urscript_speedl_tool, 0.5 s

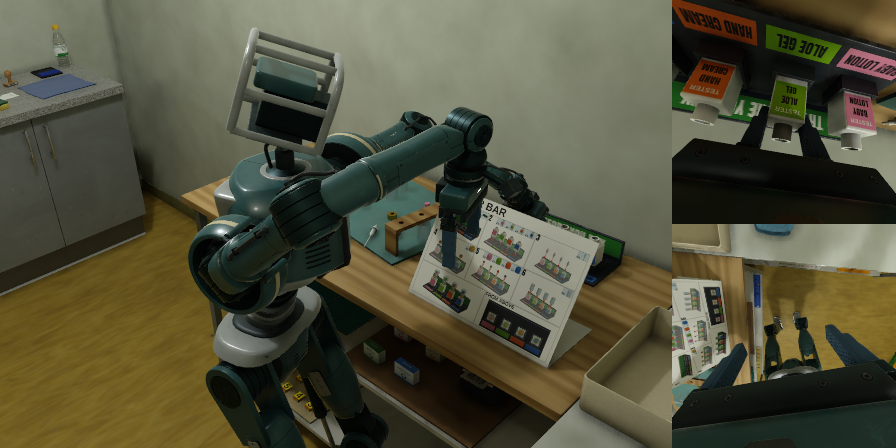R 190 627 1005, 0 100 0, -48 0 -88, 110. L 525 992 1689, 47 76 45, -69 -1 73, 41. Base. Camera 1073, -2 50 87, 100 4 0

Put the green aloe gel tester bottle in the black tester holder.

speedl(in_tool([0.000, 0.000, 0.000, 0.00, 0.00, 0.00]), a=5) # right
rq_move(0) # right
speedl(in_tool([0.006, 0.000, 0.007, 0.00, 0.00, 0.00]), a=5) # left
rq_move(134) # left
set_base([0.000, 0.000, 0.000])
